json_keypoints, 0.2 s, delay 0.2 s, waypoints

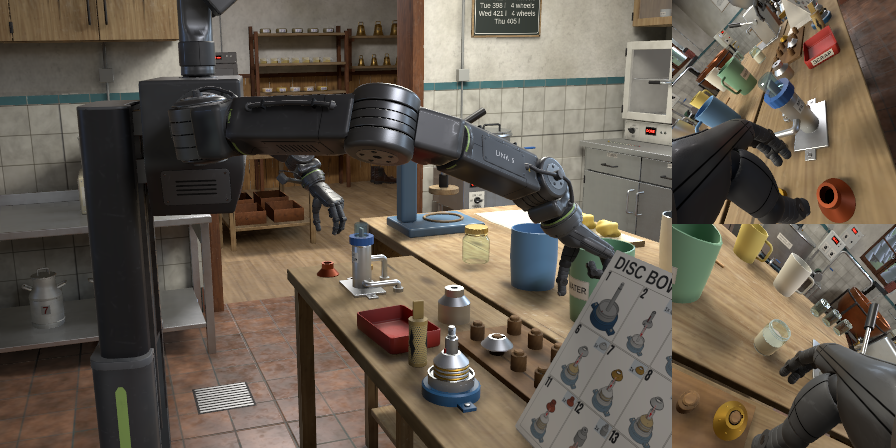R 673 -286 172, -2 0 -100, 100 -4 -2, 65, tips 13 1 105, 20 78 105, 5 78 105, -8 34 55, -18 32 50. L 321 423 121, 0 0 -100, -71 71 0, 44, tips 13 -11 105, 20 -68 106, 5 -68 105, -9 -34 56, -18 -33 50. Base. Camera 157 -1349 546, 10 97 -23, 99 -11 -2
{"right": {"points": [675.4, -285.7, 292.3, 630.9, -284.3, 173.1, 715.4, -287.5, 171.6], "thumb": [13.0, 0.9, 104.8], "index": [19.9, 78.1, 105.4], "middle": [5.2, 78.0, 105.5], "ring": [-8.3, 34.3, 55.1], "little": [-17.8, 32.4, 49.6]}, "left": {"points": [320.3, 422.9, 241.3, 297.9, 445.4, 121.2, 343.4, 400.1, 121.4], "thumb": [12.7, -11.1, 104.5], "index": [19.6, -67.7, 105.5], "middle": [5.2, -68.0, 105.2], "ring": [-8.5, -34.1, 56.0], "little": [-18.2, -32.7, 50.5]}, "base": [0.0, 0.0, 0.000]}

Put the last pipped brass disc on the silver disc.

{"right": {"points": [682.9, -286.5, 202.3, 642.9, -299.1, 82.3, 723.3, -274.9, 82.3], "thumb": [13.0, 1.1, 104.9], "index": [20.0, 77.4, 105.4], "middle": [5.2, 78.2, 105.5], "ring": [-8.3, 34.3, 55.3], "little": [-17.5, 32.4, 49.4]}, "left": {"points": [319.5, 422.6, 241.4, 296.9, 445.1, 121.3, 343.1, 399.9, 121.5], "thumb": [12.8, -10.8, 104.5], "index": [19.6, -67.9, 105.5], "middle": [5.2, -68.4, 105.3], "ring": [-8.6, -34.3, 55.9], "little": [-17.2, -33.0, 50.3]}, "base": [0.0, 0.6, 0.000]}
